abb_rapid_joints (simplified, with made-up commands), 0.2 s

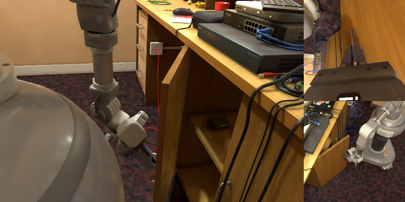R joints 25 100 2 77 97 -42 -5, 339 -284 412, -30 -57 -77, 89 -46 -1, 15. Torso joints 33. Camera -159 -157 929, 84 -20 -50, -21 -98 4
MoveAbsJ [24.5,100.2,2.0,76.6,96.5,-42.2,-5.1], v10, fine, tool0;
g_MoveTo 14.8;
Set_torso [32.6];

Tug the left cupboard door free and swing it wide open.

MoveAbsJ [24.5,100.2,2.0,76.5,96.5,-42.2,-5.1], v10, fine, tool0;
g_MoveTo 32.7;
